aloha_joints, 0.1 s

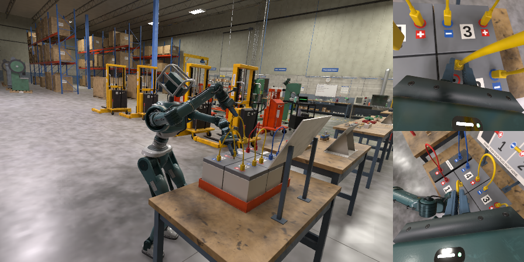R joints 105 43 -68 91 97 -78 9, 547 -134 493, 50 49 -72, 69 -72 -1, 6. L joints 81 7 -81 83 54 -62 38, 565 -127 246, 52 -44 -73, -66 -75 -2, 19. Torso joints 377. Base. Camera 813 -1450 665, -35 91 -22, 92 38 7
[1.413, 0.120, -1.412, 1.440, 0.944, -1.074, 0.655, 0.17, 1.828, 0.756, -1.181, 1.592, 1.686, -1.361, 0.154, 0.05, 0.377, 0.000, 0.000, 0.000]

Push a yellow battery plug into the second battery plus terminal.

[1.414, 0.121, -1.412, 1.440, 0.947, -1.076, 0.654, 0.00, 1.827, 0.758, -1.180, 1.599, 1.685, -1.358, 0.159, 0.00, 0.377, 0.000, 0.000, 0.000]
